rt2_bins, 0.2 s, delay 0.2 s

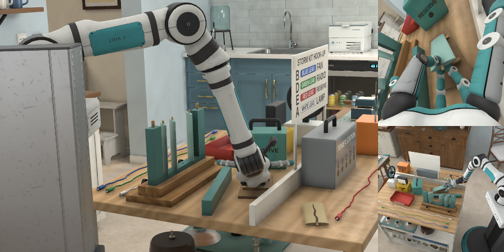R 473 -503 65, 90 -7 -44, -44 3 -90, 6, tips 0 -13 146, 109 -35 133, 6 8 147, -6 7 147, -109 -35 133. Base. Camera -1334 -474 620, 97 9 -21, 8 -100 -4

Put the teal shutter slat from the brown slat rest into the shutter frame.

0 129 128 139 128 128 128 255 128 128 128 127 128 128 128 128 128 128 128 128 131 129 130 128 128 128
